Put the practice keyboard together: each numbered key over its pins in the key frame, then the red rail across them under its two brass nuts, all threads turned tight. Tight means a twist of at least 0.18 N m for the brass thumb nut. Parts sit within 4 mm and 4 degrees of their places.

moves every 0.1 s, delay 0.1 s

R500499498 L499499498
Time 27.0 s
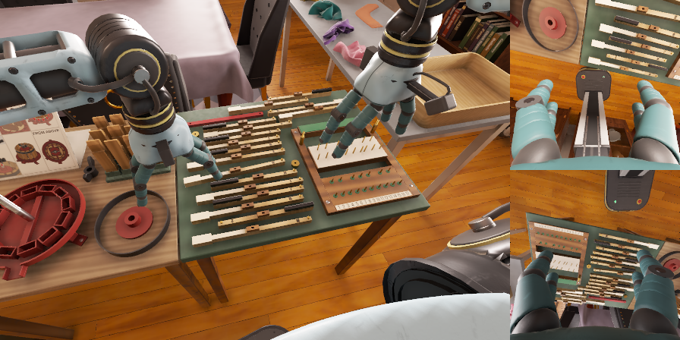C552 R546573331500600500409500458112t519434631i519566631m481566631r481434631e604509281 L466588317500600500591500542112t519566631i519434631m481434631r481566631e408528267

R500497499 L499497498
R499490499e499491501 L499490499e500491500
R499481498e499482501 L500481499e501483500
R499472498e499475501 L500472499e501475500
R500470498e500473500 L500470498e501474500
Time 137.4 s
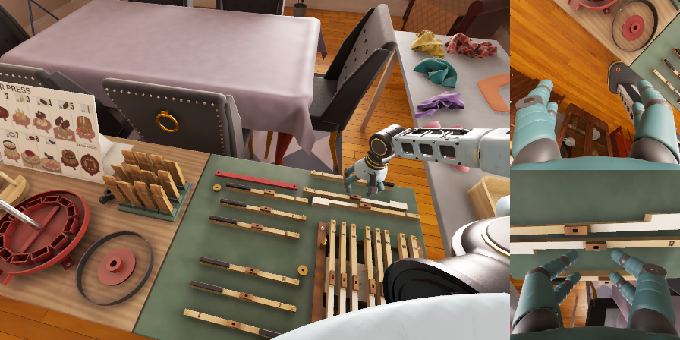C552 R583665365502600507402500522044t518470631i519530631m481530631r481470631e604563306 L378588256500600500591500542112t519566631i519434631m481434631r481566631e383552182

hold
R499505498
R499510498
R499514498
R500514498
R500511498
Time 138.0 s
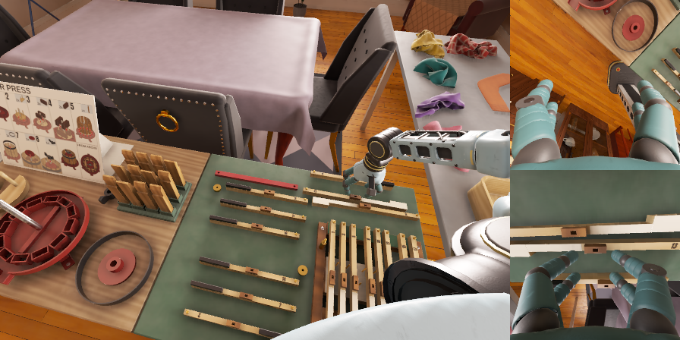C552 R583669365502600507402500522044t518470631i519530631m481530631r481470631e602565307 L378588256500600500591500542112t519566631i519434631m481434631r481566631e383552182

R500507499t500505500i500495500m500495500r500505500
R500503499
Rt500505500i500495500r500505500
R500500499t500506500i500495500m500495500r500505500
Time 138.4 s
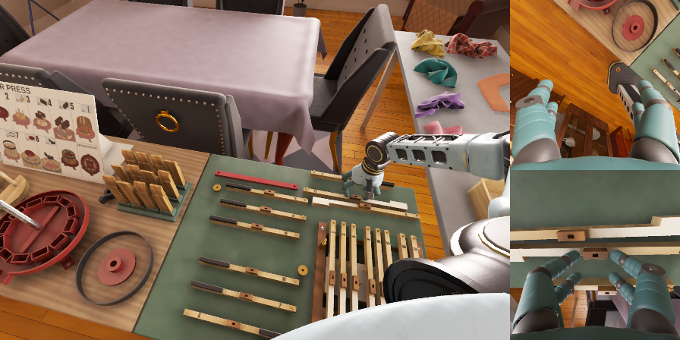C552 R582671365502600507402500522037t518474631i519527631m481527631r481473631e602566307 L378588256500600500591500542112t519566631i519434631m481434631r481566631e383552182

Ri500495500m500495500r500505500
Rt500501500i500498500m500499500r500501500
Rt500504499i500493499m500495499r500505499
Rt500507497i500488496m500491497r500510497
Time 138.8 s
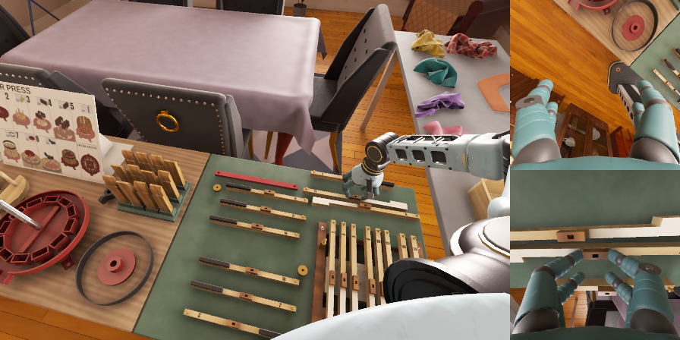C552 R582671365502600507402500522032t518477632i519525632m481523631r481477631e602566307 L378588256500600500591500542112t519566631i519434631m481434631r481566631e383552182

R500499499t500509497i500486495m500488496r500513496
R500494499m500491497r500510497
R500487500t500510498i500486496m500493499r500507498
R501476503
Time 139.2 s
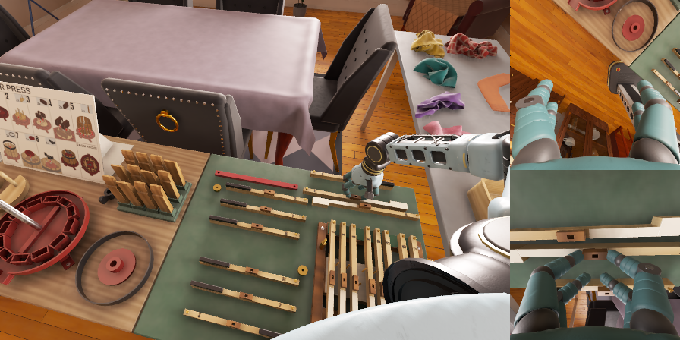C552 R582670365502600507402500522029t518478631i519523631m481513628r481488628e602565307 L378588256500600500591500542112t519566631i519434631m481434631r481566631e383552182

R502471506t500509498m500499500r500501500
R502485506t500507498i500488497m500502501r500498501
R502505504t500505499i500491498m500505502r500495502
R501518502t500504499i500493498m500507502r500493502e490508509
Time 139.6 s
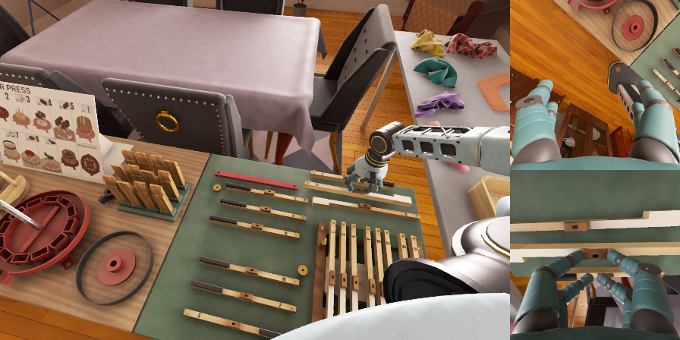C552 R583663367502600507402500522029t518478631i519523631m481511628r481489628e603563306 L378588256500600500591500542112t519566631i519434631m481434631r481566631e383552183

R500519501t500503499i500494499m500507502r500493502
R500513500i500495499m500506501r500494501
R500508499t500503499i500496499
R500505499t500505499i500492498m500499500r500501500
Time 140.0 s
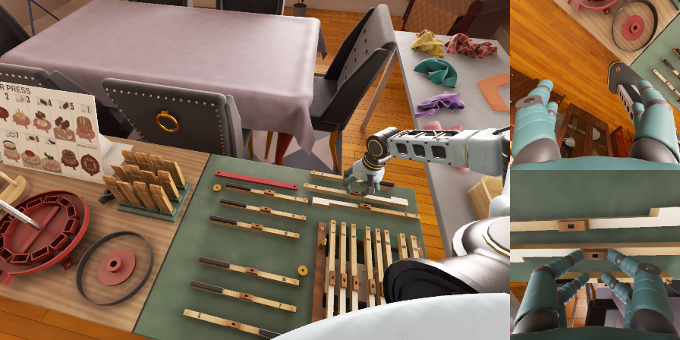C552 R583670367502600507402500522030t518478631i519524631m481519630r481482630e601565308 L378588256500600500591500542112t519566631i519434631m481434631r481566631e383552182

R500503499t500507498i500488497m500494498r500506498
Rt500509497i500485495m500491497r500509497
R501501499t500507498i500488497m500494498r500506498
Rt500502499i500496499m500501500r500499500
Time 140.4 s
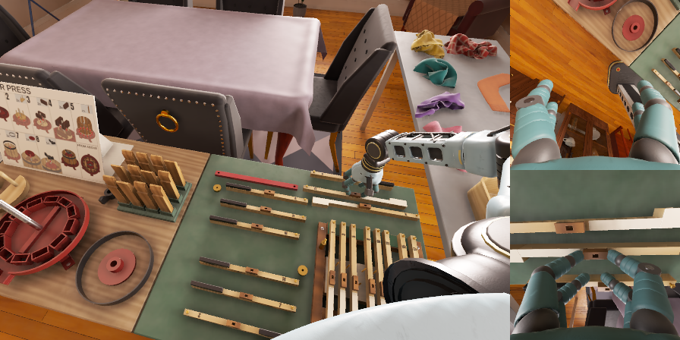C552 R583671367502600507402500522029t518478631i519523631m481513628r481487628e600566309 L378588256500600500591500542112t519566631i519434631m481434631r481566631e383552182

R500500499t500498500i500502500m500507502r500493502
Rt500496500i500504500m500510502r500490502
Rt500495500i500506500m500510502r500490502
Rt500492500i500508500m500512501r500488501
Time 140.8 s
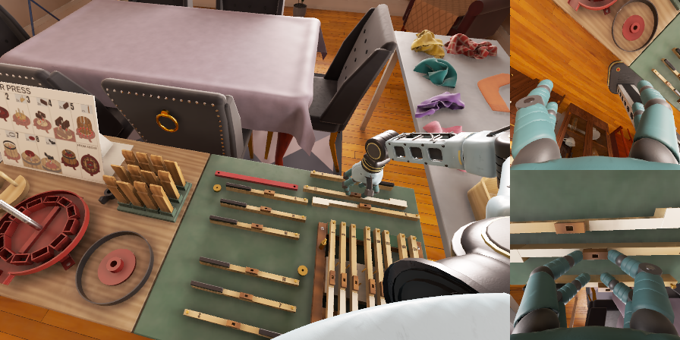C552 R583671367502600507402500522034t518475631i519526631m481519630r481482629e600566309 L378588256500600500591500542112t519566631i519434631m481434631r481566631e383552182

Rt500495500i500504500m500510501r500490501
Rr500492501
R500499499
R500495499
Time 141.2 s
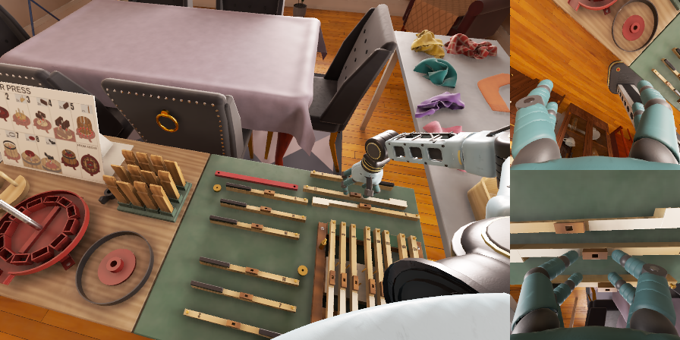C552 R583671367502600507402500522045t518470631i519531631m481529631r481471631e600566309 L378588256500600500591500542112t519566631i519434631m481434631r481566631e383552182

R501491499
R501487499
R500485499t500506500i500494500m500494500r500506500
R500489498500496500500t500512500i500488500m500488500r500512500
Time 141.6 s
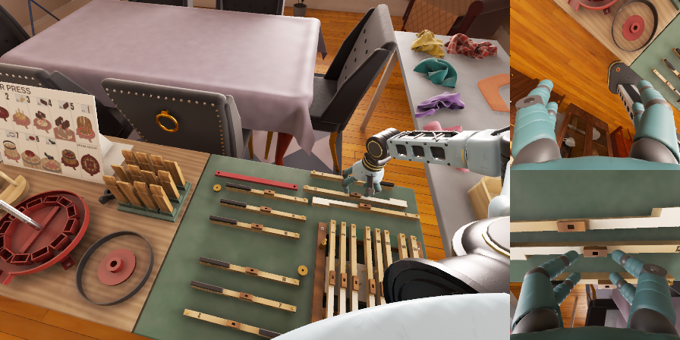C552 R583668367502600507402500522045t518470631i519531631m481530631r481470631e602564308 L378588256500600500591500542112t519566631i519434631m481434631r481566631e383552182

R500493497499490500500i500488500
R500498496499480500500t500501500i500497500m500498500r500502500
R499499495499472500500t500504499i500492498m500493498r500507498
R499500495499463499500t500501500i500498500m500499500r500502500
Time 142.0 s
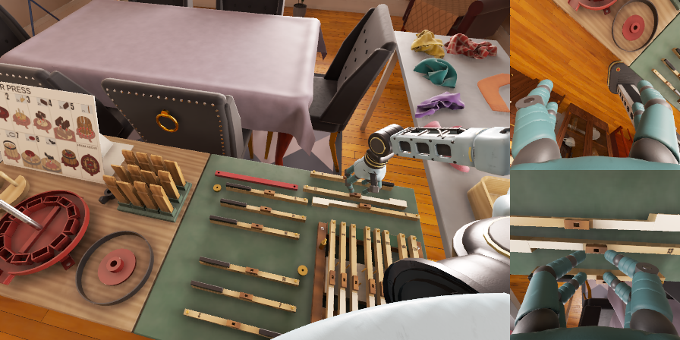C552 R583666367501600506400500503026t518478631i519521631m481520631r481479631e603563307 L378588256500600500591500542112t519566631i519434631m481434631r481566631e383552182

R500499495498456499500t500506499i500492498m500493498r500508498
R500499496498452499500t500507498i500490497m500490497r500510497
R500499496498451499500t501500500i500499500m500500501r500500501
R500500496498451499500t500502500i500496500m500497500r500503500
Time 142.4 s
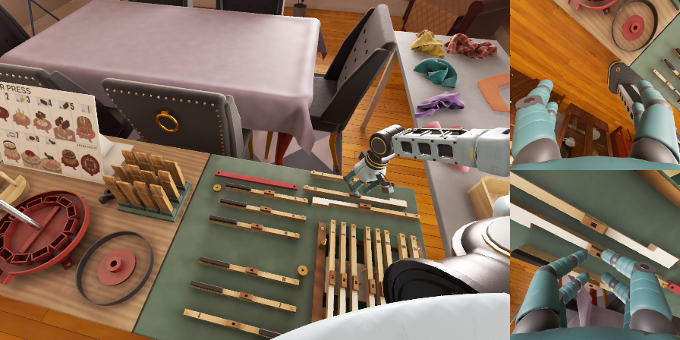C552 R583666365499600504413501451011t518485629i519512629m481512629r481488629e603563306 L378588256500600500591500542112t519566631i519434631m481434631r481566631e383552182

R500500496498451498500t500498501i500502501m500503501r500498501
R500500496498455498500t500503500i500496499m500496499r500504499
R499499496499459499500t500499501i500504501m500503501r500497501
R499499496499467499500
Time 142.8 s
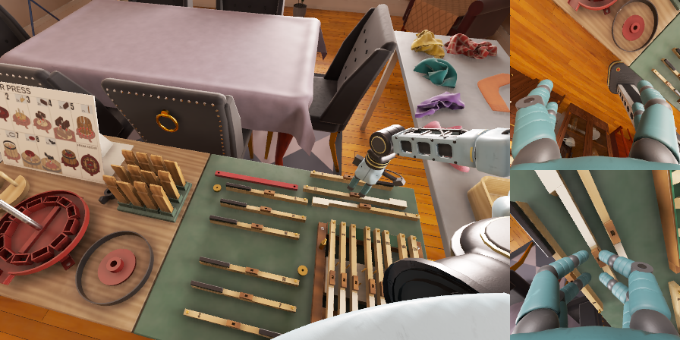C552 R583666364500600501446501416011t518485630i519512630m481513629r481487630e603564306 L378588256500600500591500542112t519566631i519434631m481434631r481566631e383552182

R500499496499473499500
R500500497499481499500m500502501e498498503
R500500497499488500500
R500500498500494500500
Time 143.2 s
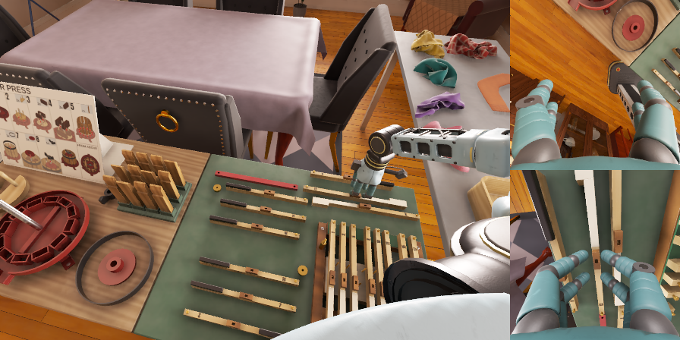C552 R582666363500600500475500403016t518484631i519516631m481516631r481484631e603563307 L378588256500600500591500542112t519566631i519434631m481434631r481566631e383552182

hold
R500499499
hold
hold
hold
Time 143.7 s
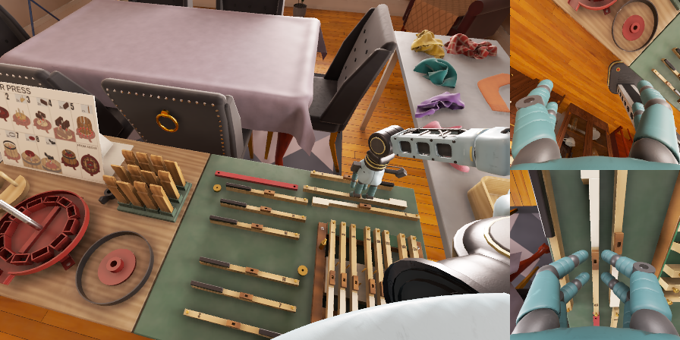C552 R582666363500600500478500402017t518484631i519516631m481517631r481484631e603563307 L378588256500600500591500542112t519566631i519434631m481434631r481566631e383552182

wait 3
R499505499
R499510499
R499514499
R500513500t500505500i500496500m500495500r500504500
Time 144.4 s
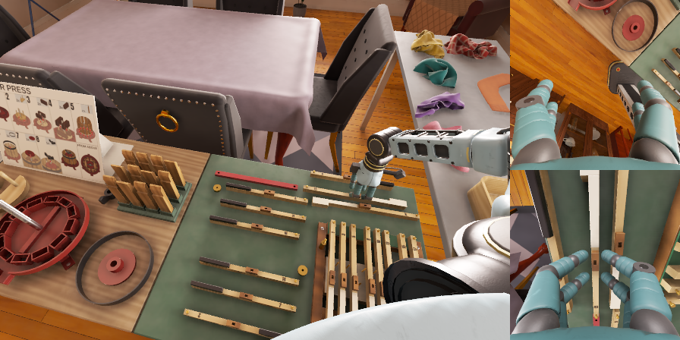C552 R582669363500600500478500402017t518484631i519516631m481517631r481484631e601565308 L378588256500600500591500542112t519566631i519434631m481434631r481566631e383552182

R500510499
R500506499t500505500r500504500
Rt500505500i500496500m500495500r500504500
Rt501500500i500496500m500501500r500504500
